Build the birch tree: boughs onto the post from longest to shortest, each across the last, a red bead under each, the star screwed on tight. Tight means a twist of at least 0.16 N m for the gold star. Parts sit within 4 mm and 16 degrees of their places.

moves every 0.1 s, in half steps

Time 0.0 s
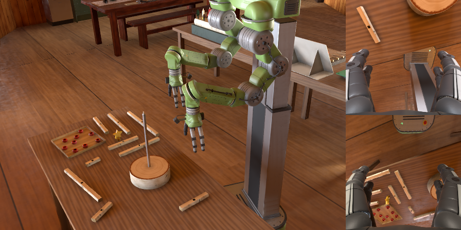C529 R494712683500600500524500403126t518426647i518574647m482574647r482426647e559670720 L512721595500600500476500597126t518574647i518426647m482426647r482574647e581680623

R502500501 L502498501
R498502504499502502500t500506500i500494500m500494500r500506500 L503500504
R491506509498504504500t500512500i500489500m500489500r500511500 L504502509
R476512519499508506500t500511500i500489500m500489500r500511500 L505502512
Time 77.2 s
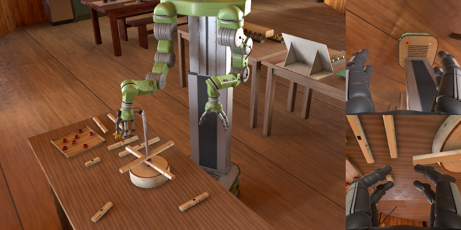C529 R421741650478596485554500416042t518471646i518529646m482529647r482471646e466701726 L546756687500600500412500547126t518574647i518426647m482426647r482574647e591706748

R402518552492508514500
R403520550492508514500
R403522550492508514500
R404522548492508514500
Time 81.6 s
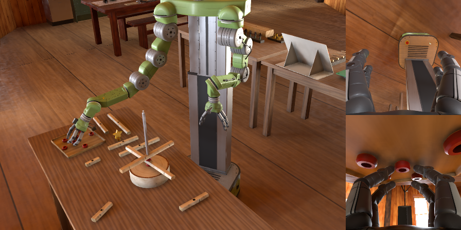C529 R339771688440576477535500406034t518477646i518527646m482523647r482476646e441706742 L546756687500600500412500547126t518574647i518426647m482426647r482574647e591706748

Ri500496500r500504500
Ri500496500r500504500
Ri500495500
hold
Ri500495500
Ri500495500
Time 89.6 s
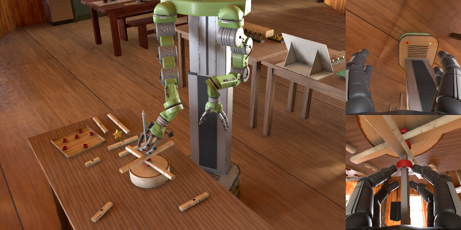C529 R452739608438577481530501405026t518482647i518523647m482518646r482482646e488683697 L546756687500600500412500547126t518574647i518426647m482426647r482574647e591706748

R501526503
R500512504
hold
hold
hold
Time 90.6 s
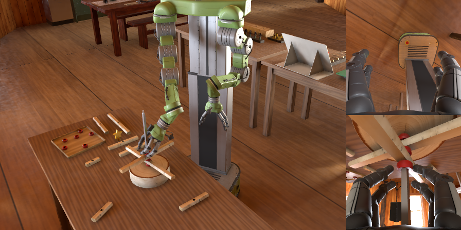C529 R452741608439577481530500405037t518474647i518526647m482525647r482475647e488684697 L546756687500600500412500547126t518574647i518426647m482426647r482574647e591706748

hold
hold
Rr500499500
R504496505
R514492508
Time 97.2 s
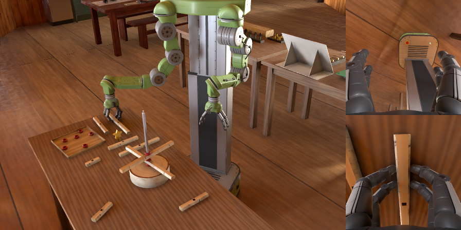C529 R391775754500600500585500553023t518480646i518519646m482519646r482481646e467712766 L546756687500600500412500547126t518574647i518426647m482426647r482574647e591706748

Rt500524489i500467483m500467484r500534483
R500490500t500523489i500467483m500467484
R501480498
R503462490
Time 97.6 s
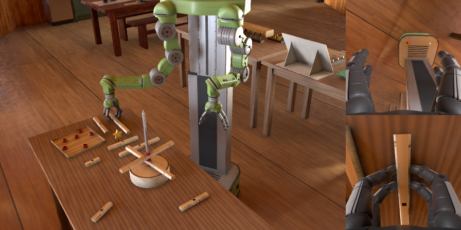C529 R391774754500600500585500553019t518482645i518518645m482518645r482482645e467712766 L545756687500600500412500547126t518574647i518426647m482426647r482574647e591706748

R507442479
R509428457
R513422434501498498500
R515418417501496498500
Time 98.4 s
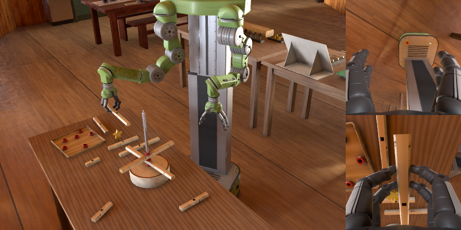C529 R396744728499600500584500555019t518483645i518518645m482518645r482482645e464702759 L545756687500600500412500547126t518574647i518426647m482426647r482574647e591706748

R515418413
R517420414499498497500
R517418414499498497500
R518418416498496499500
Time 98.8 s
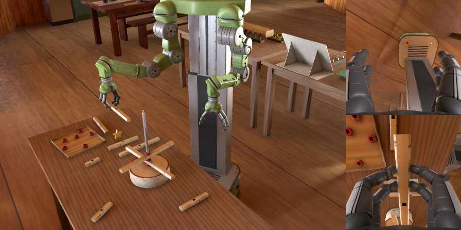C529 R399727710500600501583500556019t518483645i518518645m482518645r482482645e459691751 L546756687500600500412500547126t518574647i518426647m482426647r482574647e591706748

R516418415
R516418415500498500500
R518418416500498500500
R518418416498496499500
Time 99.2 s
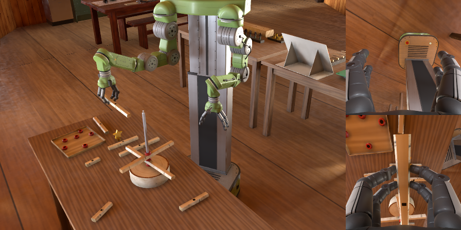C529 R402711692500600501581499558019t518483645i518518645m482518645r482482645e455676741 L545756687500600500412500547126t518574647i518426647m482426647r482574647e591706748

R518418416
R518418416497498501500
R520420416497498501500
R524424413498496499500
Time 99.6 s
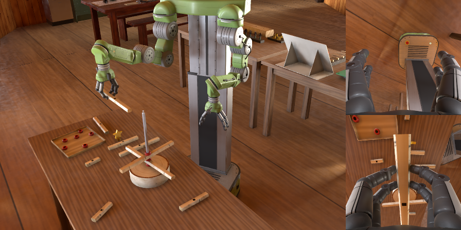C529 R406694674500600501580499560019t518483645i518518645m482518645r482482645e452659729 L545756687500600500412500547126t518574647i518426647m482426647r482574647e591706748

R529430409
R535438405497496501500
R540448404
R548458403497498501500
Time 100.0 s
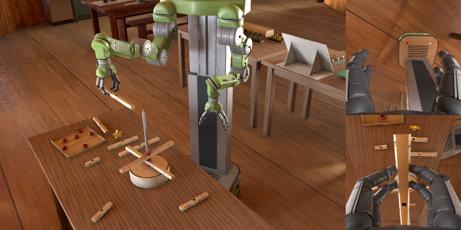C529 R412682655501600501579499562019t518483645i518518645m482518645r482482645e451646715 L545756687500600500412500547126t518574647i518426647m482426647r482574647e591706748

R555468402497498501500
R561482403497496501500
R565494403497496501500
R565504412e524494438 Le498502499
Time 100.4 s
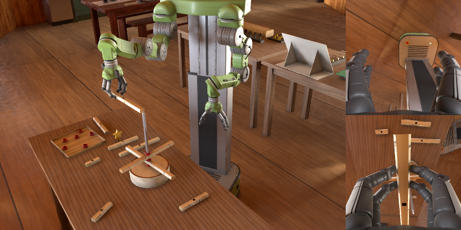C529 R424677634501600502577498563019t518483645i518518645m482518645r482482645e454641700 L546756687500600500412500547126t518574647i518426647m482426647r482574647e591706748

R561512424497498501500e526498448
R548516444e521504461
R532514465496498500500e513508475
R517508482
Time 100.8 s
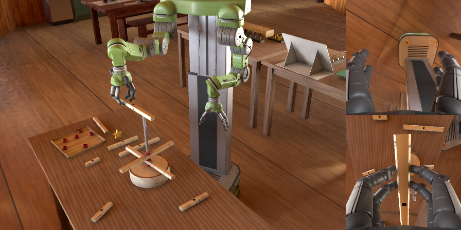C529 R435680621500600502577499564019t518483645i518518645m482518645r482482645e458639691 L546756687500600500412500547126t518574647i518426647m482426647r482574647e591706748

hold
hold
hold
hold
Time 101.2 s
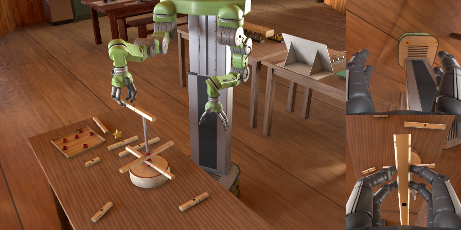C529 R435680620500600500576499564019t518483645i518518645m482518645r482482645e459639690 L546756687500600500412500547126t518574647i518426647m482426647r482574647e591706748

hold
hold
R502498505
R501498507
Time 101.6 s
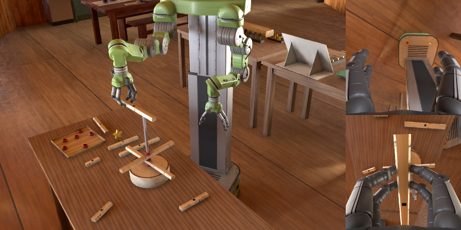C529 R435680620500600500576500564019t518483645i518518645m482518645r482482645e459640691 L546756687500600500412500547126t518574647i518426647m482426647r482574647e591706748

hold
hold
hold
R509500505
R520500506
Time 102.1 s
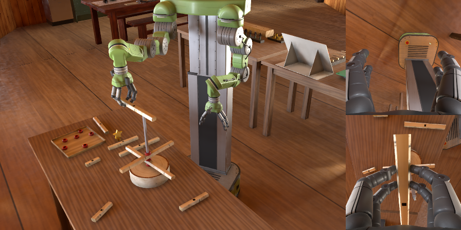C529 R436680621500600500577500564019t518483645i518518645m482518645r482482645e459640691 L546756687500600500412500547126t518574647i518426647m482426647r482574647e591706748

R536500508e521502507 Le498502499
R547498509
R541506508
R524514506
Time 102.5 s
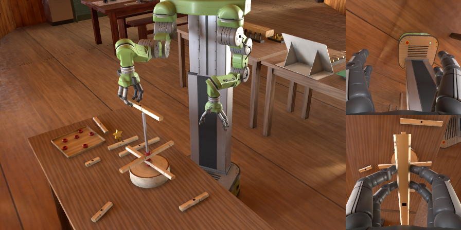C529 R444681622500600500577500564019t518483645i518518645m482518645r482482645e463642693 L546756687500600500412500547126t518574647i518426647m482426647r482574647e591706748

R511520506500498500500
R503522504
R498522504
R498518504
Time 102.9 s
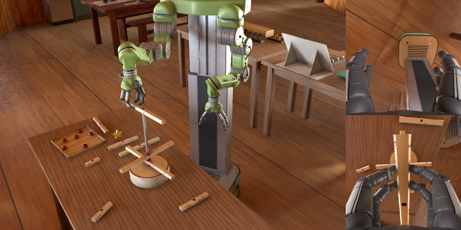C529 R445686622500600500576500565019t518483645i518518645m482518645r482482645e464646693 L546756687500600500412500547126t518574647i518426647m482426647r482574647e591706748

R500508504
hold
hold
R500500504
hold
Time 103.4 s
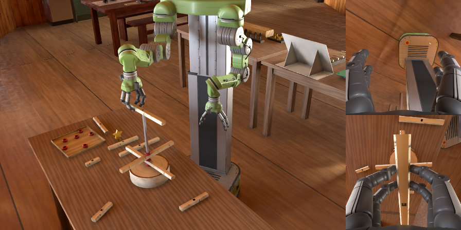C529 R445687622500600500576500565019t518483645i518518645m482518645r482482645e464648693 L546756687500600500412500547126t518574647i518426647m482426647r482574647e591706748

R500510504
R501522503
R501544503e501524503 Le498502499
R501564503
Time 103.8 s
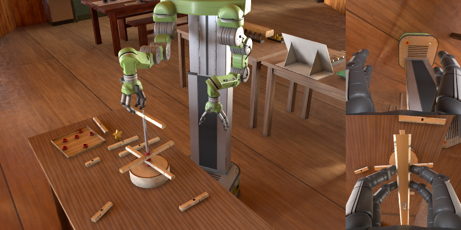C529 R445692622500600500576500565019t518483645i518518645m482518645r482482645e464651693 L546756687500600500412500547126t518574647i518426647m482426647r482574647e591706748

R500588504
R500602504
R500610504
R501610503
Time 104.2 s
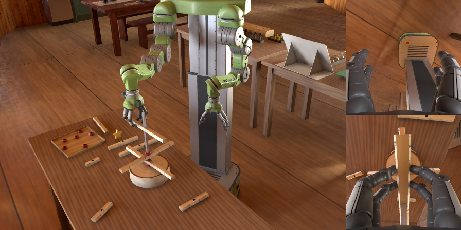C529 R445712622500600501576499565019t518483645i518518645m482518645r482482645e465664695 L546756687500600500412500547126t518574647i518426647m482426647r482574647e591706748

R501608503
R500602504
R500586504
R501566503
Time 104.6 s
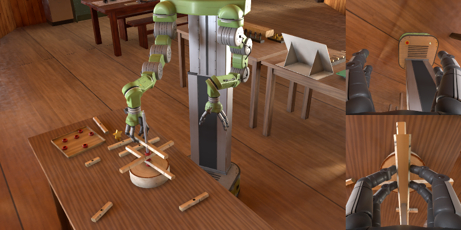C529 R445733622500600501576499565019t518483645i518518645m482518645r482482645e465674696 L546756687500600500412500547126t518574647i518426647m482426647r482574647e591706748

R501546503
R501526503
R500510504
hold
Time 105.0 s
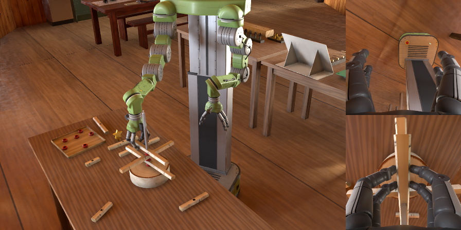C529 R445740622500600500576500565019t518483645i518518645m482518645r482482645e465676696 L546756687500600500412500547126t518574647i518426647m482426647r482574647e591706748

hold
hold
R501500503500500500500t500512496i500482494m500482493r500518493
Rt500501500i500499500m500499500r500501500
Rt500499500i500501500m500501500r500499500
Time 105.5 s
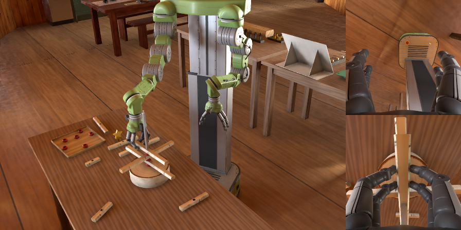C529 R445740622500600500576500565021t518482646i518519646m482518646r482481646e465676697 L546756687500600500412500547126t518574647i518426647m482426647r482574647e591706748

Rt500499500i500501500m500501500r500499500
Rt500498500i500501500m500501500r500499500
Ri500502500m500502500r500498500
Rt500492500i500508500m500508500r500492500
Rr500492500
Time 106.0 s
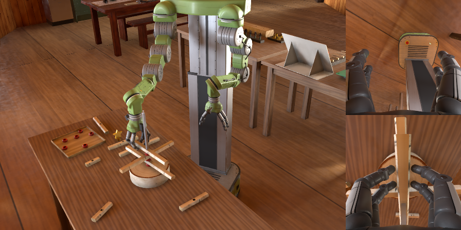C529 R445741622500600500576500565033t518475646i518524646m482524646r482476646e465676696 L546756687500600500412500547126t518574647i518426647m482426647r482574647e591707748

hold
hold
R498492504t500499500m500502500
R500482504
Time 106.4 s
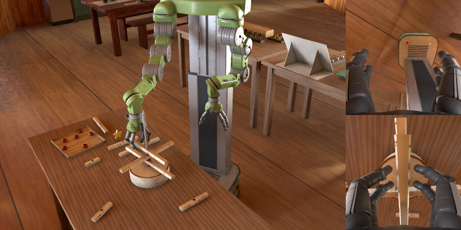C529 R445740622500600500576500565041t518472646i518528646m482528646r482471646e465676697 L546756687500600500412500547126t518574647i518426647m482426647r482574647e591707748

R493466512
R482448525500502500500
R456448540497512496500
R427462552490530493500
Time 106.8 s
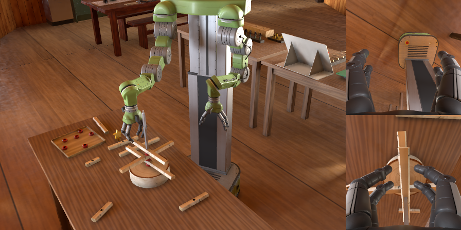C529 R439731627501600498580500560041t518471646i518528646m482529646r482471646e463678700 L546756687500600500412500547126t518574647i518426647m482426647r482574647e591706748

R406484561487546491500
R396500562482554491500
R397510561481558490500
R398518559479558493500
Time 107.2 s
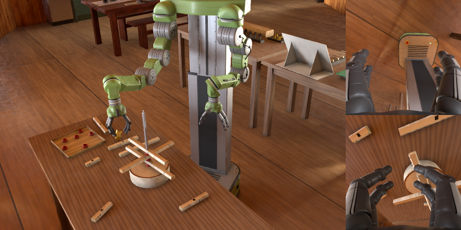C529 R418731639505598483597500525041t518471646i518528646m482529646r482471646e454687712 L545756687500600500412500547126t518574647i518426647m482426647r482574647e591707748

R401526558480558496500
R405532558479556498500
R407536555478556502500
R407542555478556504500
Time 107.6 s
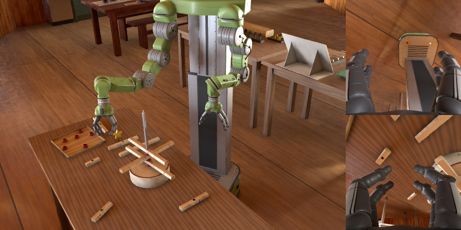C529 R398738649495595468599500485041t518471646i518528646m482529646r482471646e449697725 L546756687500600500412500547126t518574647i518426647m482426647r482574647e591707748

R408544553478556507500
R410546554479556509500
R411546552481556510500
R412546550480556512500
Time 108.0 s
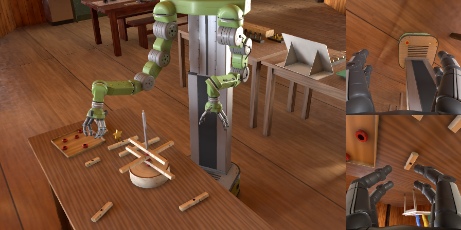C529 R378747660476589460585499448041t518471646i518528646m482529646r482471646e449705735 L546756687500600500412500547126t518574647i518426647m482426647r482574647e591707748

R412544550481558515500
R412544550484556517500e506528523 Le500492500
R417542549486552517500
R426538540489546517500
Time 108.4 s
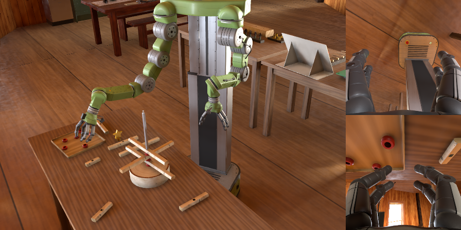C529 R359757670453581464559499420041t518471646i518528646m482529646r482471646e449710740 L545756687500600500412500547126t518574647i518426647m482426647r482574647e591706748

R443528531492538514500
R464518521496526512500
R483508511498514508500
R495502504
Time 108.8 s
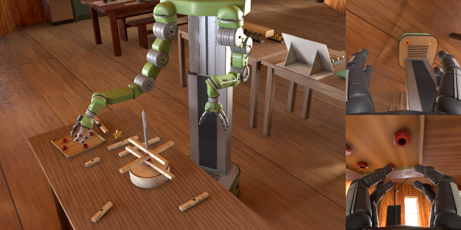C529 R352760674443577470546499411041t518471646i518528646m482529646r482471646e448710740 L545756687500600500412500547126t518574647i518426647m482426647r482574647e591705748

hold
hold
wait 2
R501498498
hold
